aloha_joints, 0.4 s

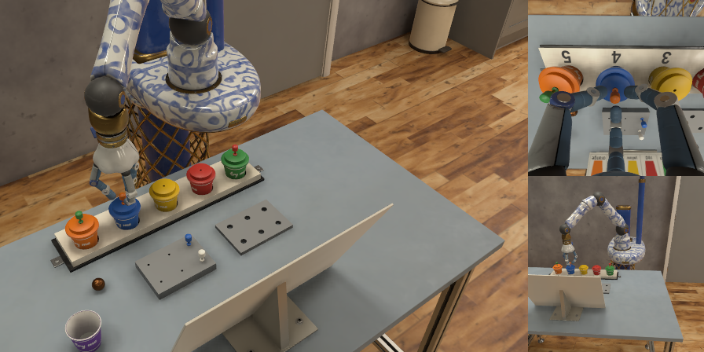R joints 49 34 0 95 0 51 -110, 385 -373 113, 0 0 -100, 48 88 0, 28, tips 0 -23 146, 19 11 146, -19 11 146. Torso joints 582. Base. Camera 1257 -663 949, -59 46 -66, 59 81 4
[0.853, 0.597, 0.001, 1.655, -0.004, 0.888, -1.921, 0.20, 0.000, -0.023, 0.146, 0.019, 0.011, 0.146, -0.019, 0.011, 0.146, 0.582, 0.000, 0.000, 0.000]

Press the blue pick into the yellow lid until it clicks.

[0.746, 0.572, -0.036, 1.586, 0.020, 0.980, -1.654, 0.31, 0.000, -0.029, 0.146, 0.027, 0.015, 0.146, -0.026, 0.015, 0.146, 0.582, 0.000, 0.000, 0.000]
